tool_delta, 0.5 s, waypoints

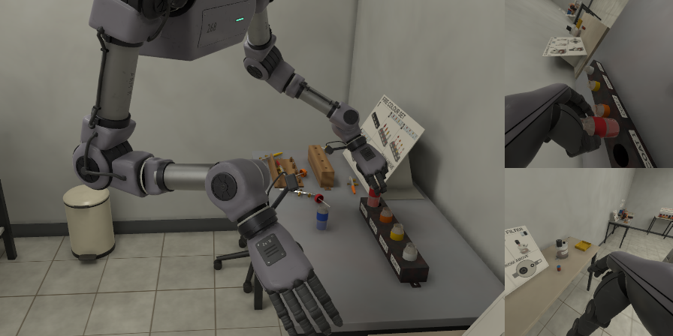R 106 509 620, 45 88 13, 27 0 -96, 96, tips 15 -12 123, 26 105 124, 5 106 125, -16 106 122, -40 102 103. L 393 695 1377, 41 90 14, -31 -1 95, 30, tips 15 -23 124, 22 -69 125, 5 -68 125, -12 -42 56, -28 -40 51. Base. Camera 826, 1 42 91, 100 -1 0

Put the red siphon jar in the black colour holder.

R500500500500500500500t500500500i500500500r500500500 L477537530494500489485t500491498i500504499m500504499r500500500l500500500 B500500500
